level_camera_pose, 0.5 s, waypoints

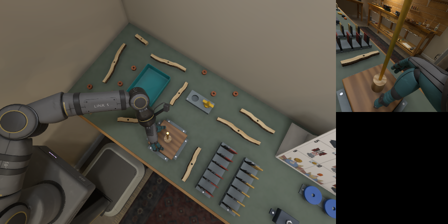R -22 648 41, 43 90 -6, -15 0 -99, 77, tips 12 -6 105, 18 85 105, 4 84 106. Base. Camera 729, 0 97 23, 100 0 0
R495662260543590494485500401077t500500500i500500500m500500500 B500500500

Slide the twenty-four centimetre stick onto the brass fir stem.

R489658261542590493485500401081t500495499i500504499m500505500
